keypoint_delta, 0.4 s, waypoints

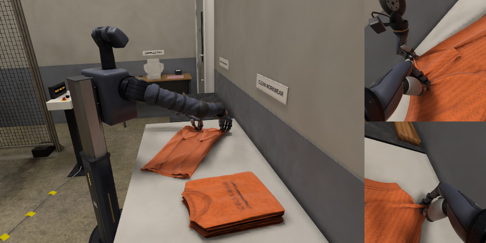R 257 649 1488, -5 100 2, 66 2 75, 1, tips 15 33 124, 22 47 125, 8 49 126, -12 47 122, -28 49 109. L 81 650 1511, 16 99 -6, -93 17 34, 0, tips 14 -39 125, 20 -50 126, 3 -50 126, -13 -47 121, -28 -49 110. Base. Camera 1499, -2 36 93, 100 5 0

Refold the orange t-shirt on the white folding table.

R500500500503500504497500497t503531487i497484492m497490494r500500500l500500500 L494477502t505467484i499519492m502509495r500500500l500499500 B500500500
